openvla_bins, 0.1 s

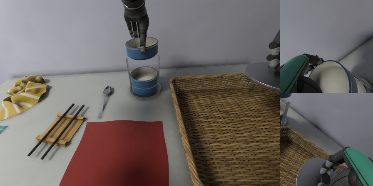R 299 -59 256, 9 76 64, 6 -64 76, 18, tips 15 28 124, 23 59 125, 6 63 125, -10 43 56, -22 42 51. L 13 -181 458, 8 76 65, -3 65 -76, 96, tips 16 19 120, 21 -110 122, 4 -109 125, -13 -106 122, -28 -102 103. Base. Head 20 26. Camera 368, -9 -76 -64

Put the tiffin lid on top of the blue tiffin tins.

128 128 128 128 128 128 8 128 128 128 128 128 128 128 128 128 128 128 128 128 128 128 128 131 130 128 128 128 255 128 128 128 128 128 128 128 128 128 128 128 128 128 128 128 128 128 128 128 128
